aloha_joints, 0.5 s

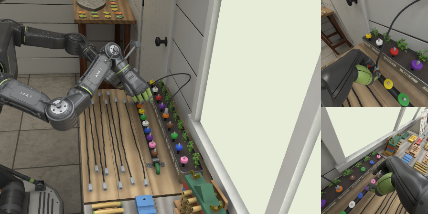R joints 79 38 -58 96 37 -106 113, 612 -251 228, 43 21 -88, 40 -92 -2, 15, tips 15 26 124, 15 68 125, 6 44 74, -10 40 66, -21 40 59. L joints 82 -1 -92 65 39 -94 142, 630 -9 71, 42 -19 -89, -41 -91 0, 0, tips 20 -42 122, 15 -66 127, 6 -45 63, -10 -43 55, -22 -42 50. Torso joints 394. Base. Camera 342 -1418 936, 23 82 -53, 97 -22 9
[1.431, -0.011, -1.609, 1.133, 0.687, -1.633, 2.480, 0.00, 0.020, -0.042, 0.122, 0.015, -0.066, 0.127, 0.006, -0.045, 0.063, -0.010, -0.043, 0.055, -0.022, -0.042, 0.050, 1.381, 0.668, -1.020, 1.669, 0.638, -1.843, 1.966, 0.16, 0.015, 0.026, 0.124, 0.015, 0.068, 0.125, 0.006, 0.044, 0.074, -0.010, 0.040, 0.066, -0.021, 0.040, 0.059, 0.394, 0.000, 0.000, 0.000]

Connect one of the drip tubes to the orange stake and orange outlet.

[1.435, 0.007, -1.600, 1.153, 0.692, -1.633, 2.475, 0.16, 0.017, -0.028, 0.124, 0.014, -0.072, 0.125, 0.006, -0.044, 0.068, -0.010, -0.042, 0.059, -0.021, -0.039, 0.053, 1.381, 0.667, -1.021, 1.671, 0.638, -1.844, 1.967, 0.15, 0.016, 0.026, 0.124, 0.015, 0.068, 0.125, 0.006, 0.043, 0.074, -0.010, 0.040, 0.066, -0.021, 0.040, 0.060, 0.394, 0.000, 0.000, 0.000]
